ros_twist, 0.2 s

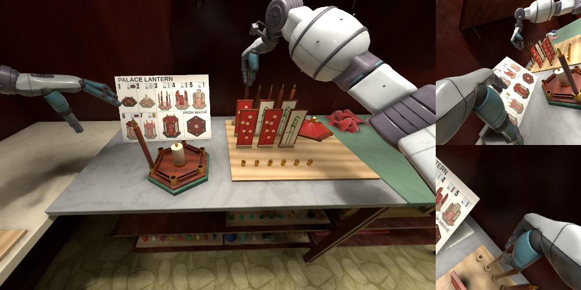R 964 -157 246, -1 1 -100, 94 34 0, 2, tips 21 41 153, 24 72 155, 9 56 79. L 725 395 206, 25 -24 -94, -66 66 -35, 119, tips 22 14 152, 30 -130 154, 6 -130 154. Base. Head -1 39. Camera 266 -2 433, 78 -2 -63, -2 -100 0

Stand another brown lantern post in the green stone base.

right_twist: {linear: {x: -0.099, y: 0.109, z: 0.160}, angular: {x: 0.01, y: -0.04, z: 0.09}}
right_gripper: {position: 0.000}
right_thumb: {thumb_x: 0.000, thumb_y: 0.000, thumb_z: 0.000}
right_index: {index_x: 0.000, index_y: 0.000, index_z: 0.000}
right_middle: {middle_x: 0.000, middle_y: 0.000, middle_z: 0.000}
left_twist: {linear: {x: 0.000, y: 0.000, z: 0.000}, angular: {x: 0.00, y: 0.00, z: 0.00}}
left_gripper: {position: 0.119}
left_thumb: {thumb_x: 0.000, thumb_y: 0.000, thumb_z: 0.000}
left_index: {index_x: 0.000, index_y: 0.000, index_z: 0.000}
left_middle: {middle_x: 0.000, middle_y: 0.000, middle_z: 0.000}
cmd_vel: {linear: {x: 0.000, y: 0.000}, angular: {z: 0.00}}
head: {pan: 0.00, tilt: 0.00}
